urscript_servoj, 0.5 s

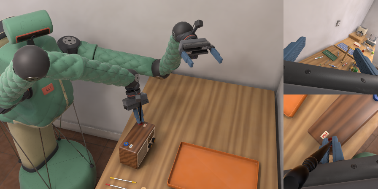R joints 137 14 -128 118 -80 65 120, 675 6 142, 37 -22 -90, -51 -86 0, 9. L joints 79 20 -32 92 -122 59 14, 937 35 536, 72 -69 -7, -68 -73 7, 110. Torso joints 484. Base. Camera 1190 -928 1171, -37 68 -63, 88 47 0
servoj([2.3931, 0.2480, -2.2417, 2.0547, -1.4045, 1.1284, 2.0959]) # right
rq_move(234) # right
servoj([1.3725, 0.3575, -0.5515, 1.6042, -2.1337, 1.0213, 0.2383]) # left
rq_move(0) # left
set_torso([0.484])
set_base([0.000, 0.000, 0.0000])

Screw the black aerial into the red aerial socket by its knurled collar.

servoj([2.3979, 0.1618, -2.2765, 1.9564, -1.2026, 1.2464, 2.4401]) # right
rq_move(241) # right
servoj([1.3726, 0.3565, -0.5525, 1.6041, -2.1347, 1.0214, 0.2387]) # left
set_base([0.000, 0.000, 0.0003])
